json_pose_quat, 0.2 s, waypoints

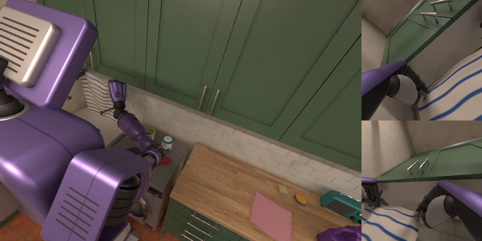R 829 402 491, 65 75 -10, 8 6 99, 0, tips 26 68 217, 37 90 220, 7 85 218, -22 88 213, -48 92 191. L 828 727 492, 99 8 -14, -14 -2 -99, 0, tips 25 -73 217, 38 -92 221, 7 -90 219, -22 -88 213, -48 -92 191. Camera -120 -542 1105, 78 22 -58, 39 -90 18
{"right": {"position": [0.829, 0.402, 0.491], "rotation": [0.227, 0.265, 0.693, 0.630], "gripper": 0.000, "thumb": [0.026, 0.068, 0.217], "index": [0.037, 0.090, 0.220], "middle": [0.007, 0.085, 0.218], "ring": [-0.022, 0.088, 0.213], "little": [-0.048, 0.092, 0.191]}, "left": {"position": [0.828, 0.727, 0.492], "rotation": [0.480, -0.557, 0.509, -0.448], "gripper": 0.000, "thumb": [0.025, -0.073, 0.217], "index": [0.038, -0.092, 0.221], "middle": [0.007, -0.090, 0.219], "ring": [-0.022, -0.088, 0.213], "little": [-0.048, -0.092, 0.191]}}

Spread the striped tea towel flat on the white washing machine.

{"right": {"position": [0.873, 0.400, 0.491], "rotation": [0.224, 0.265, 0.702, 0.621], "thumb": [0.030, 0.096, 0.207], "index": [0.035, 0.073, 0.213], "middle": [0.008, 0.080, 0.215], "little": [-0.049, 0.093, 0.191]}, "left": {"position": [0.872, 0.724, 0.492], "rotation": [0.484, -0.562, 0.504, -0.443], "gripper": 0.001, "thumb": [0.030, -0.102, 0.206], "index": [0.035, -0.071, 0.213], "middle": [0.007, -0.083, 0.215], "ring": [-0.022, -0.089, 0.213]}}
